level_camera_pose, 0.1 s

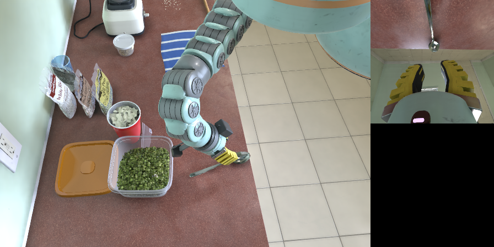R 92 680 383, 54 82 18, -33 1 94, 36. Camera 802, -1 83 56, 100 2 0
R523670346554582518467501594036

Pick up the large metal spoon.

R523674346554582518467501594034
